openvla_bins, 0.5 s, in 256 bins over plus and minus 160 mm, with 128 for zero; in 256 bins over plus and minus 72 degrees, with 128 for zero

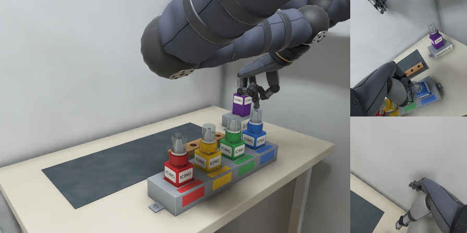R 35 -271 917, 0 94 34, -70 -25 67, 96, tips 15 -12 123, 21 106 124, 4 106 125, -13 107 122, -28 104 102. L 197 -30 738, -1 93 36, 70 26 -66, 0, tips 22 -44 81, 18 -45 123, 6 -44 74, -10 -40 66, -22 -39 60. Camera 374, 0 -94 -34

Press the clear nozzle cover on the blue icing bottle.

128 128 128 128 128 128 255 128 128 128 128 128 128 128 128 128 128 128 128 128 128 128 128 127 128 128 128 128 0 128 128 128 128 128 128 128 128 128 128 128 128 128 128 128
